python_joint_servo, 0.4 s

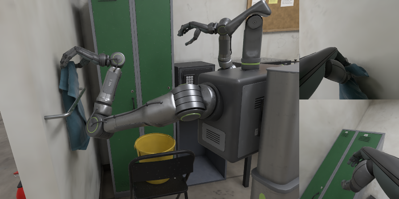R joints 76 32 125 42 -98 37, 629 -120 1391, 64 41 -64, 60 25 76, 60, tips 18 17 148, 25 94 149, 5 94 149, -15 95 145, -33 97 130. L joints 51 43 118 -50 -106 19, 593 597 1302, 21 85 -48, -14 -46 -88, 0, tips 20 -46 148, 27 -65 151, 5 -62 151, -15 -57 145, -33 -60 130. Torso joints 656. Camera -438 673 1400, 86 -42 -29, -46 -89 -6
right.servo_j([1.321, 0.559, 2.174, 0.741, -1.703, 0.643])
right.gripper.move(0.060)
right.move_thumb(0.018, 0.017, 0.148)
right.move_index(0.025, 0.094, 0.149)
right.move_middle(0.005, 0.094, 0.149)
right.move_ring(-0.015, 0.095, 0.145)
right.move_little(-0.033, 0.097, 0.130)
left.servo_j([0.897, 0.753, 2.064, -0.871, -1.856, 0.338])
left.gripper.move(0.000)
left.move_thumb(0.020, -0.046, 0.148)
left.move_index(0.027, -0.065, 0.151)
left.move_middle(0.005, -0.062, 0.151)
left.move_ring(-0.015, -0.057, 0.145)
left.move_little(-0.033, -0.060, 0.130)
torso.move(0.656)

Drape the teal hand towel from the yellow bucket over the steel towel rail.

right.move_index(0.025, 0.095, 0.149)
left.servo_j([0.872, 0.725, 2.086, -0.905, -1.843, 0.336])
left.move_thumb(0.023, -0.083, 0.131)
left.move_index(0.023, -0.040, 0.141)
left.move_middle(0.006, -0.049, 0.144)
left.move_ring(-0.015, -0.058, 0.145)
